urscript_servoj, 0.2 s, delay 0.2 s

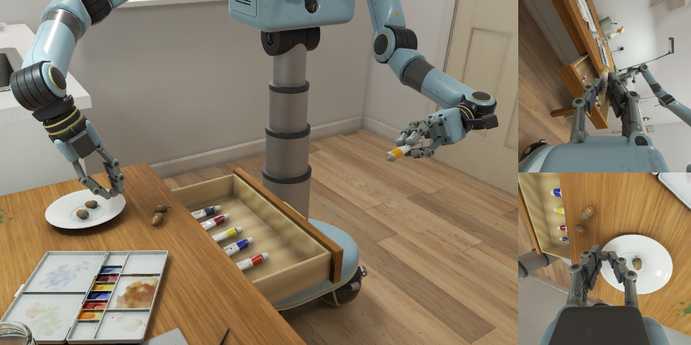R joints -7 69 66 96 -80 -35, 317 -624 159, 6 37 -93, 12 -93 -36, 12. L joints 35 -11 47 76 -76 147, 562 -101 222, 9 -99 -12, -42 -14 90, 10. Torso joints 449. Camera 1124 -780 589, -76 46 -45, 51 86 0
servoj([-0.1275, 1.2093, 1.1547, 1.6765, -1.3891, -0.6049]) # right
rq_move(226) # right
servoj([0.6086, -0.2001, 0.8216, 1.3220, -1.3276, 2.5581]) # left
rq_move(230) # left
set_torso([0.449])

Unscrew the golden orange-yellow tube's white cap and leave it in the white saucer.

servoj([-0.1516, 1.1894, 1.1277, 1.6454, -1.3621, -0.5954]) # right
rq_move(254) # right
servoj([0.6082, -0.2049, 0.8376, 1.2933, -1.3088, 2.5573]) # left
rq_move(235) # left
